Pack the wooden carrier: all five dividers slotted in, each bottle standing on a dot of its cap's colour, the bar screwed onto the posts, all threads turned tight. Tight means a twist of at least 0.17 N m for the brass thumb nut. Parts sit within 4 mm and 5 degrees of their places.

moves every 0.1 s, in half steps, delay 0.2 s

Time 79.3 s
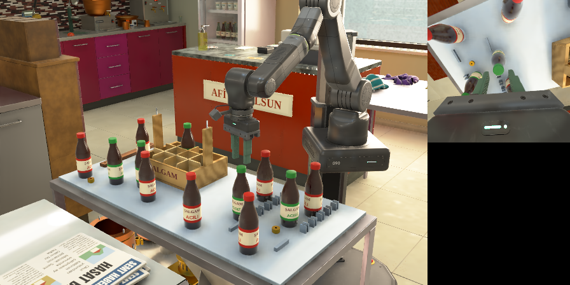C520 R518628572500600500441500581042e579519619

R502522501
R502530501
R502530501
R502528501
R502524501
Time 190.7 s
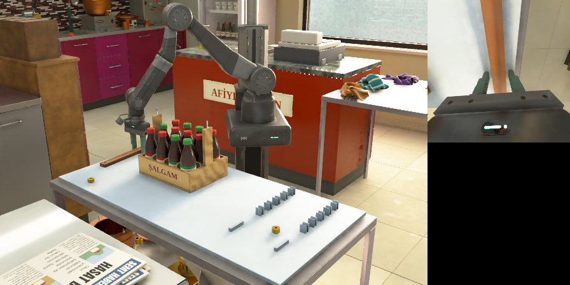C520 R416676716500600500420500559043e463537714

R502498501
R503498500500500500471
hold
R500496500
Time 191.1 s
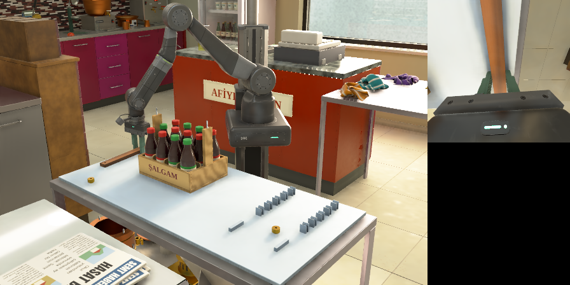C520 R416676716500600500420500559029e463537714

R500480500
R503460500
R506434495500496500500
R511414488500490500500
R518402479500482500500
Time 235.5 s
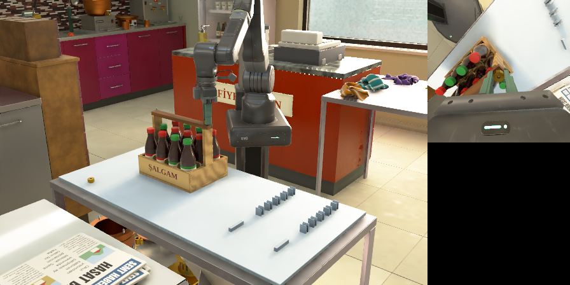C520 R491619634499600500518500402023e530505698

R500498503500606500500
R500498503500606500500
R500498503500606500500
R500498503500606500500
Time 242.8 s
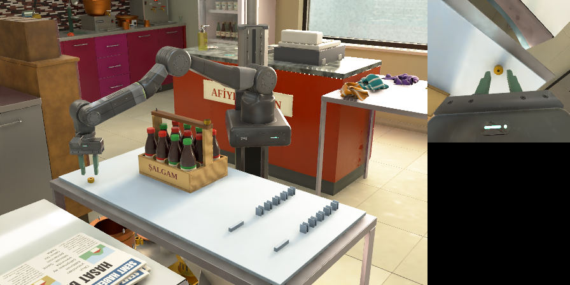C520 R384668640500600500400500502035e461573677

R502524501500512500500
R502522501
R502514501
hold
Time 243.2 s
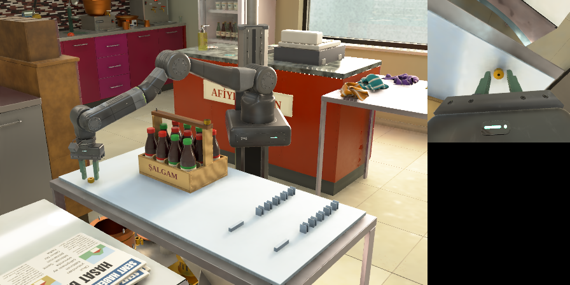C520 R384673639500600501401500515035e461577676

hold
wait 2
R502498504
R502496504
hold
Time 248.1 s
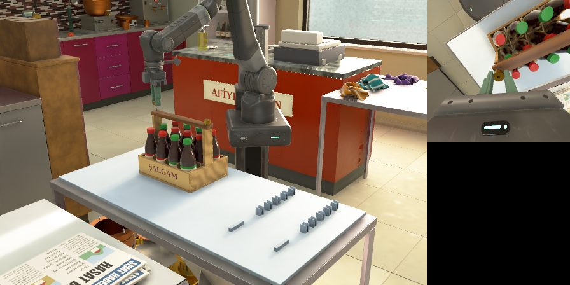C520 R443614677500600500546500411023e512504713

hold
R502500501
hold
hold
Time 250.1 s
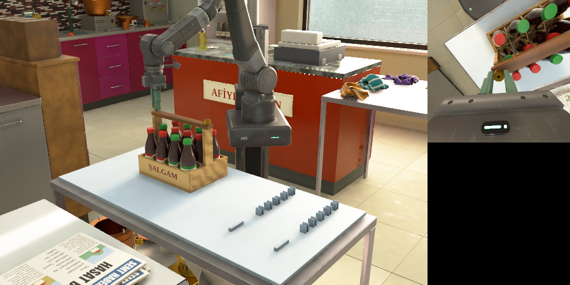C520 R443617677500600500546500411023e510505712

hold
R502502501500544500500
R502502501500586500500
R502502501500602500500
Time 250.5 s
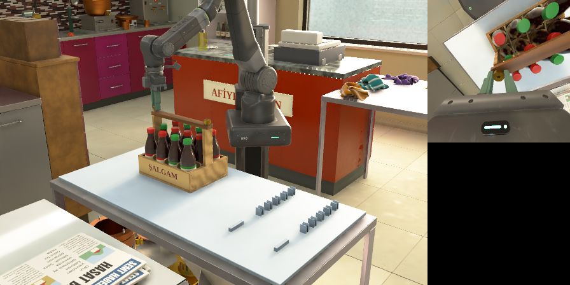C520 R443618677499600500546500411023e510505712

R502502501500604500500
R502502501500604500500
R502502501500604500500
R503502502500604500500
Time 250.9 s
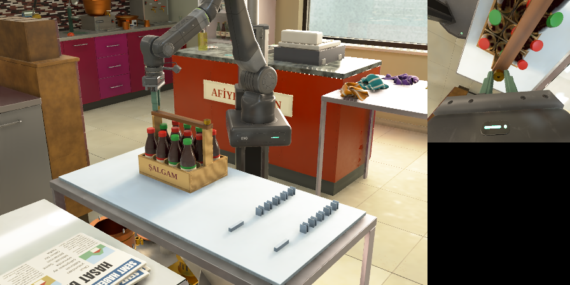C520 R443618677499600500477500403023e510505711

R503502502500604500500
R503502502500604500500
R503500502500604500500
R503500502500604500500
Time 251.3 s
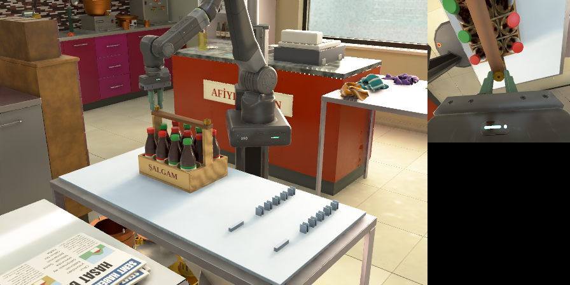C520 R443618677500600501415500447023e510505711

R503500502500604500500
R503500502500602500500
R503500502500602500500
R503500502500604500500
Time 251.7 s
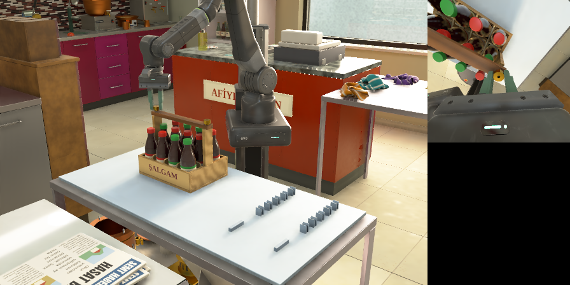C520 R443618677500600501402500522023e510506711

R503500502500604500500
R503500502500604500500
R503500502500604500500
R503500502500604500500
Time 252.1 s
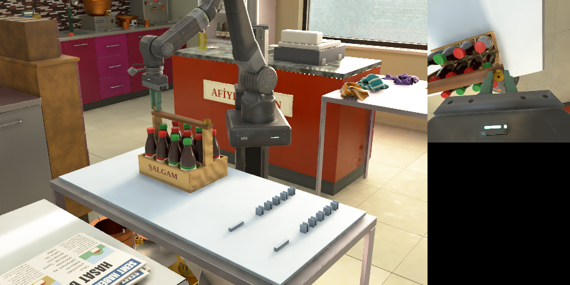C520 R443618677500600500445500584023e510506711

R503500502500604500500
R503500502500604500500
R503500502500604500500
R503500502500604500500
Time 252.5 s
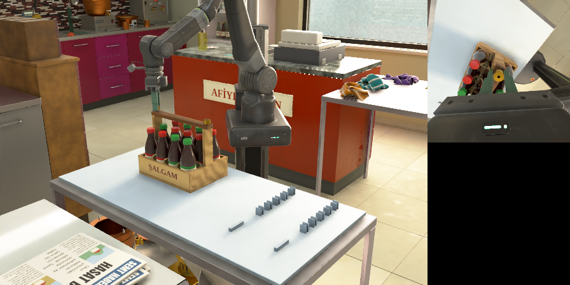C520 R443618677501600500520500598023e510506711

R502500501500602500500
R502500501501602498500
R502500501501604498500
R502500501500604500500
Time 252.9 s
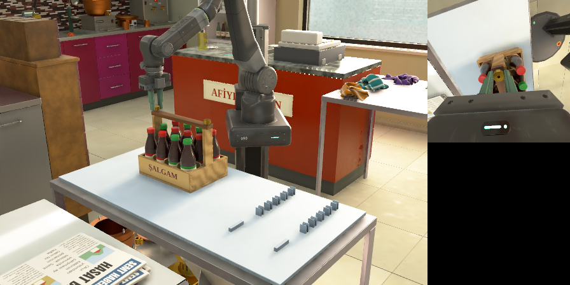C520 R443618677500600499583500556023e510505712

R502500501500602500500
R502500501501602498500
R502500501501596498510
R502500501501564498500
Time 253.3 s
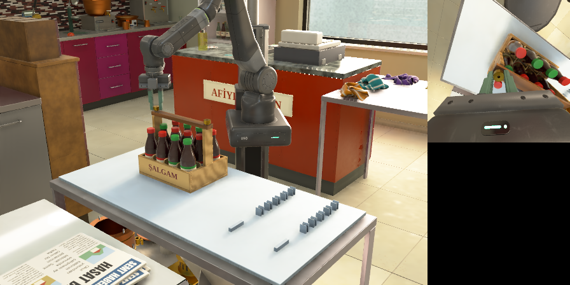C520 R443618677500600499598500481023e510505712

R502500501500522500500
R502500501500464500500
R504498501500416500500
R503498500500396500500
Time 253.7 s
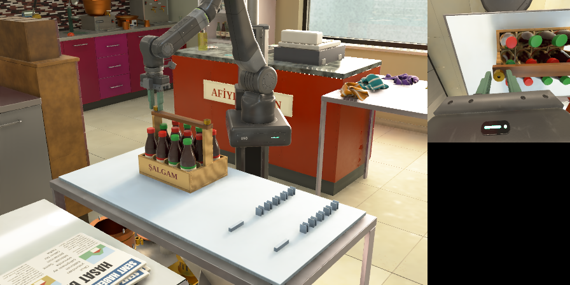C520 R442619677500600499579500438033e510506711

R502498501500394500500
R502498501500394500500
R502498501500394500500
R503500500500394500500
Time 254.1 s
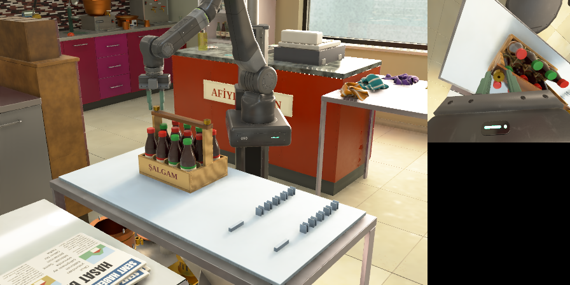C520 R442618677500600500600500504033e510506711

R502500501500392500500
R502498501500392500500
R502498501500394500500
R502500501500394500500
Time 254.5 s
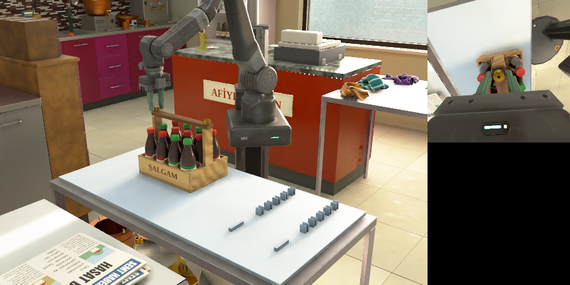C520 R443618677500600500566500575033e509506711

R502500501500394500500
R503498500500394500500
R503498500500394500500
R502498501500394500500
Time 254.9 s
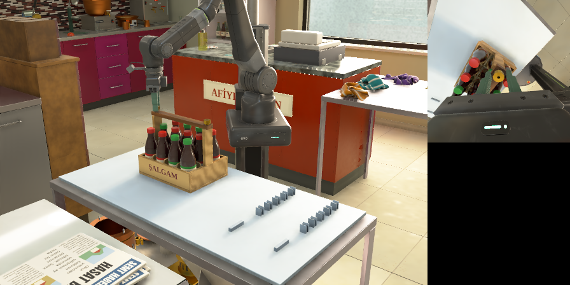C520 R442618677500600500491500600033e509506711

R502500501500392500500
R502500501500392500500
R502498501500394500500
R502498501499394502500
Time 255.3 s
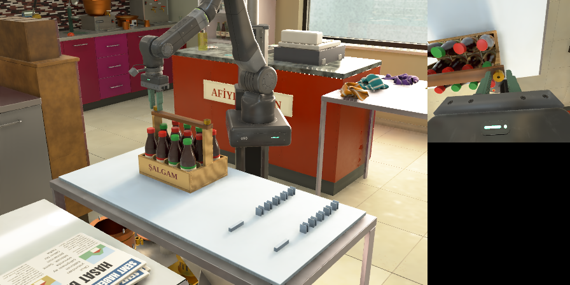C520 R442618677500600501422500562033e509506711

R502498501499394502500
R504498501500394500500
R503498500500394500500
R502500501500394500500
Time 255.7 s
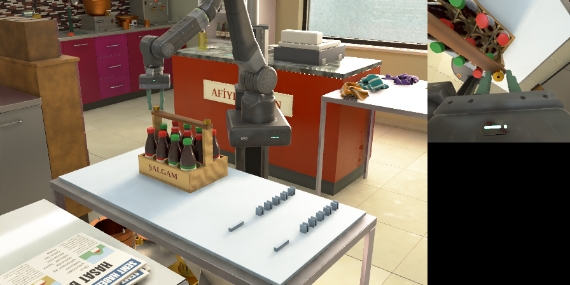C520 R442618677500600500401500486033e510505711

R502500501500394500500
R502498501500392500500
R502498501500392500500
R502498501499394502500
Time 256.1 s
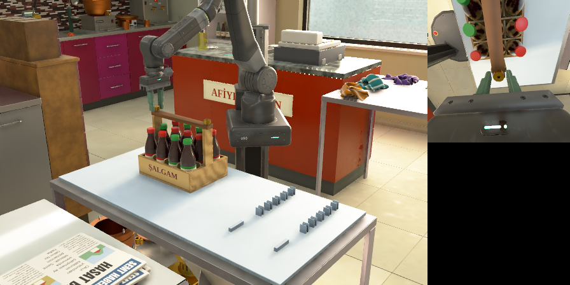C520 R442619677500600500441500419033e510506711

R503500500499400502485
R503498500500434500500
R502498501500472500500
R502500501500492500500
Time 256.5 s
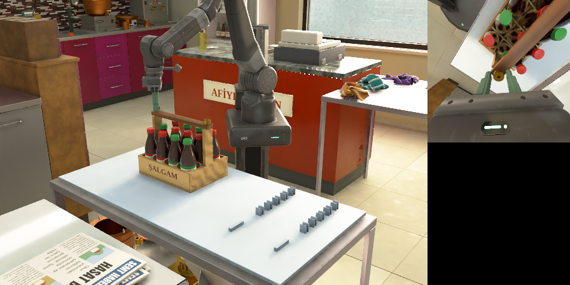C520 R442618677500600499517500401033e510505711

hold
hold
R502500501500500500494
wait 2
R502500501500546500500
R502500501500590500500
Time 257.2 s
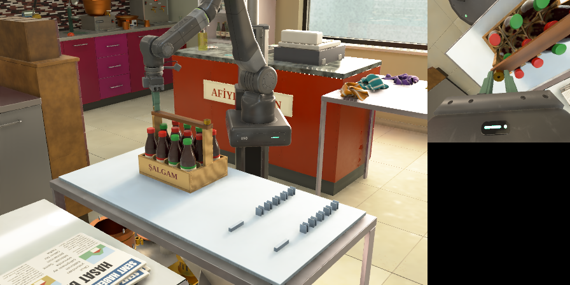C520 R443618677500600500529500404023e510505711

R502500501500604500500
R502500501500606500500
R502498501500608500500
R502498501500606500500
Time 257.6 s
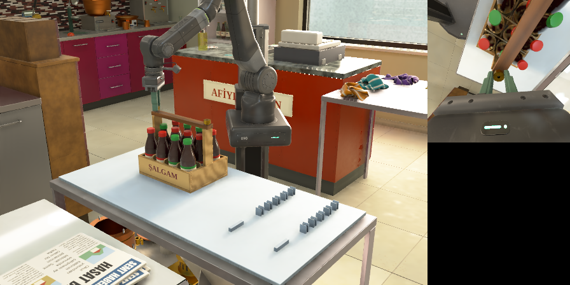C520 R443618677500600500477500403023e510505711

R502498501500606500500
R503498502500606500500
R503498502500606500500
R503498502500608500500
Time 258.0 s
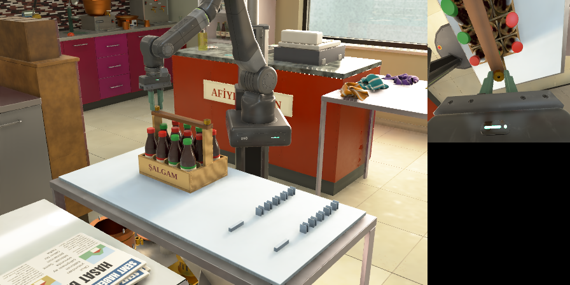C520 R443618677500600500414500450023e510505711

R503498502500608500500
R503498502501606498500
R503498502501606498500
R503498502500606500500
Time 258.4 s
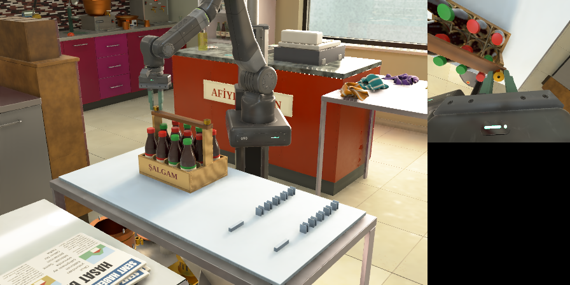C520 R443618677499600500404499528023e510505711

R503498502500606500500
R503498502500608500500
R503498502500608500500
R503498502500606500500
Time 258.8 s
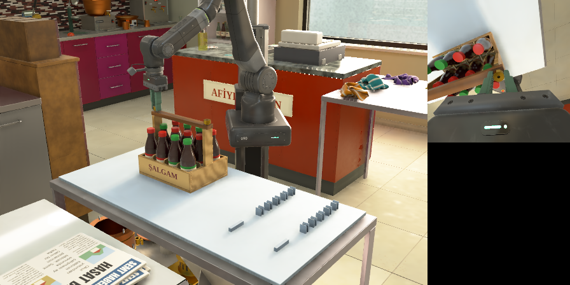C520 R443618677500600500454500589023e510505711

R503498500500606500500
R503498500500606500500
R503498500500606500500
R502498501498608499500
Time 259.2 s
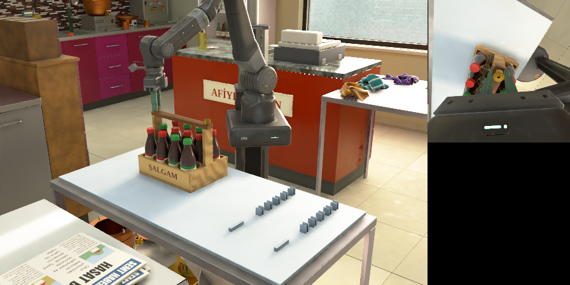C520 R443619677500600501533499595023e510506711

R502498501500608500500
R502498501500606500500
R502498501500606500500
R500498500500606500500
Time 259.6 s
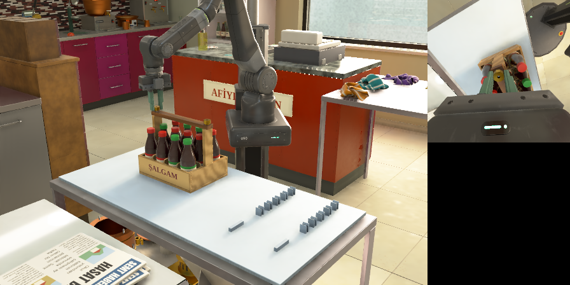C520 R443619677501600500591499541023e509506711

R500498500500606500500
R500498500500600500510
R500498500500568500500
R500498500500522500500
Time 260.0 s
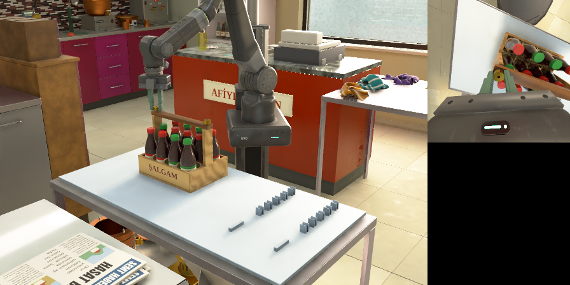C520 R443619677501600500593499463023e509506711

R500498500500464500500
R500498500500416500500
R503498502500396500500
R504498501500392500500
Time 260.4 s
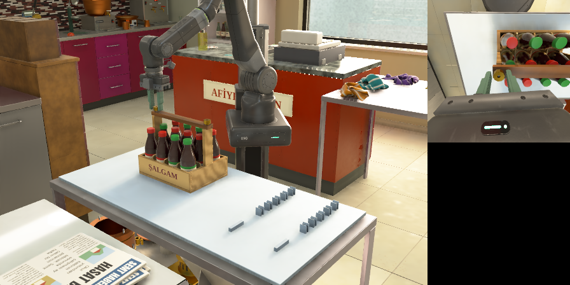C520 R442618677500600500585499447033e509506711

R503498500500392500500
R502500501500392500500
R502500501498392499500
R502498501498392499500
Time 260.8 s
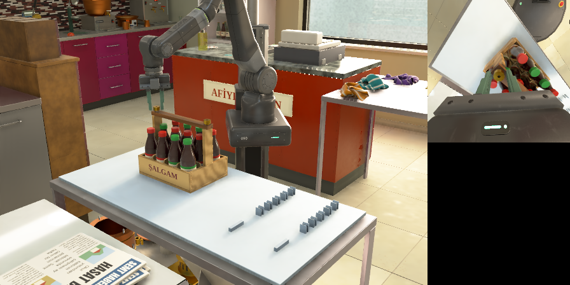C520 R442618677501600500597499524033e509506711

R502498501500394500500
R503498502499394502500
R504500501500392500500
R502500501500392500500
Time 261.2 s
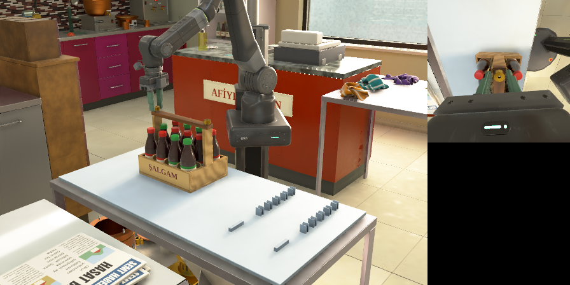C520 R442618677501600500549499587033e509506711

R500498500500392500500
R502498501500392500500
R503498500500394500500
R502500501500394500500
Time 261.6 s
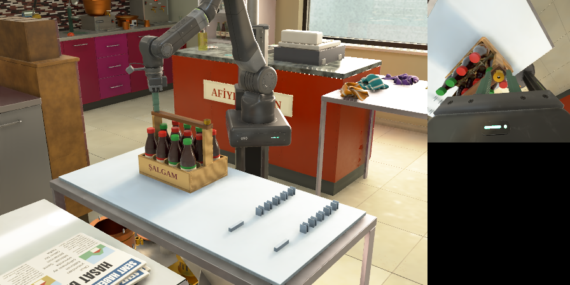C520 R442618677500600500469500595033e509506711

R502498501500392500500
R502498501500392500500
R503498500499392502500
R502500501499392502500
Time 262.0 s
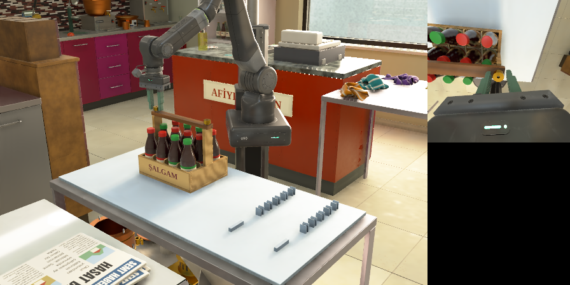C520 R442618677500600501410500543033e509506711

R502498501500394500500
R502498501500394500500
R503500500500392500500
R502500501500392500500
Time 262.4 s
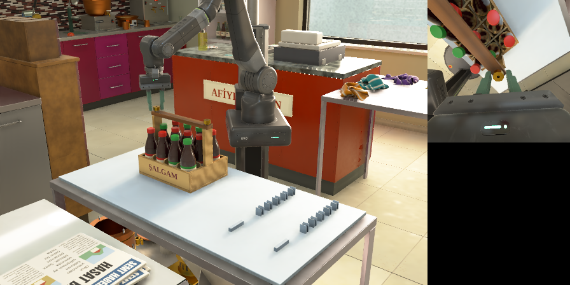C520 R442618677500600500407500464033e510506711

R502498501500392500500
R502498501500392500500
R503498500500394500500
R503498500500400500485
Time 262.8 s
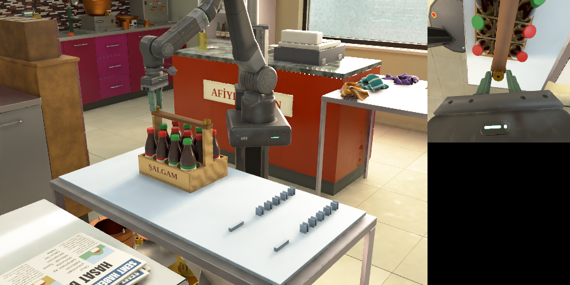C520 R442618677500600500463500407033e509506711

R502498501499434502500
R502500501499470502500
hold
hold
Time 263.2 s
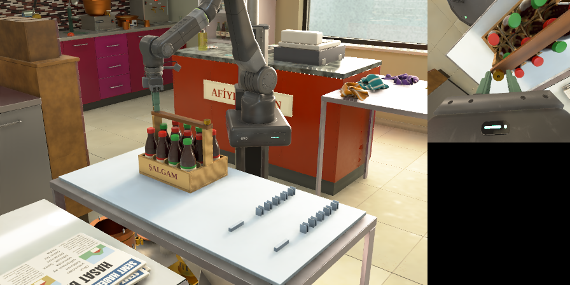C520 R442618677500600500529500404033e510506711

hold
hold
R502498501500544500494
R502498501500590500500
R502498501500606500500
